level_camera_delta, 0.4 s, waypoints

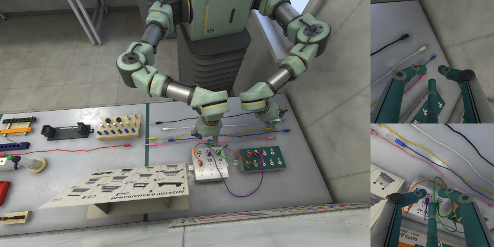R 82 627 260, 0 100 0, 100 0 9, 28, tips 0 -22 146, 19 11 146, -19 11 147. L 399 647 358, 70 70 9, 70 -71 9, 28, tips 0 22 147, 19 -11 147, -19 -11 147. Base. Camera 777, 0 89 45, 100 0 0

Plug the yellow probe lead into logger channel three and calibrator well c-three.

R381533530496501560499t500501500i500501500m501500500 L500501500500501501501t500500500i501499500m500500500 B500499500
